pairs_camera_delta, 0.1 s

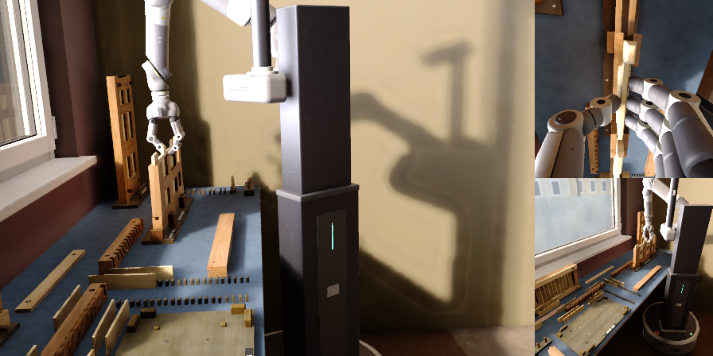R -353 -104 1893, 11 97 21, 99 -11 2, 5, tips 0 -16 176, 30 12 179, 0 12 178, -30 11 178. Base. Camera 529, -4 -98 -21

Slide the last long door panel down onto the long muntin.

position x=+0 y=+1 z=+0 rotation rx=-0.1 ry=+0.0 rz=+0.0 grip=+6 thumb thumb_x=+0 thumb_y=-4 thumb_z=+0 index index_x=+0 index_y=+3 index_z=+0 middle middle_x=+0 middle_y=+3 middle_z=+0 ring ring_x=+0 ring_y=+3 ring_z=+0
